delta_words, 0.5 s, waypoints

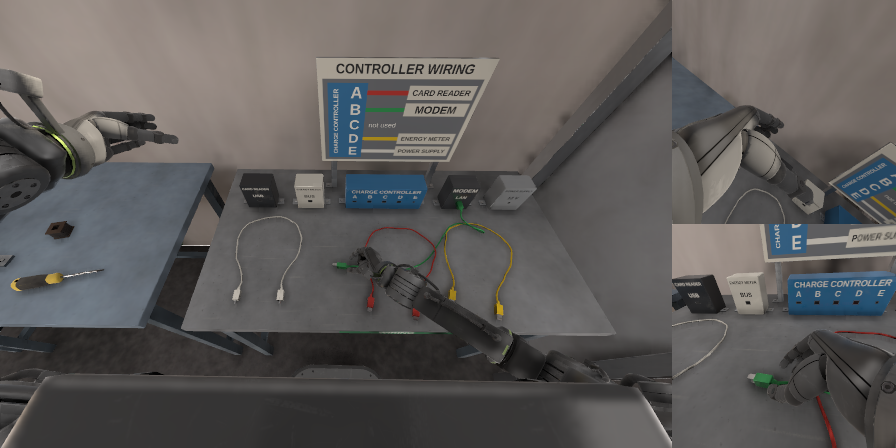R 45 628 301, -67 74 11, 21 4 98, 15, tips 13 20 104, 13 60 105, 6 37 62, -8 33 55, -18 33 50. L -287 231 348, 65 45 61, 72 -11 -68, 81, tips 13 10 103, 18 -89 104, 3 -89 105, -11 -90 102, -24 -88 86. Base. Camera 663, 0 82 57, 100 0 0

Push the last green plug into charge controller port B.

R left 20 down 19 away 2 tipnear 1 cw 2 close 2t500501501i500498501m500500501r500501500l500500500 L left 1 B500500500
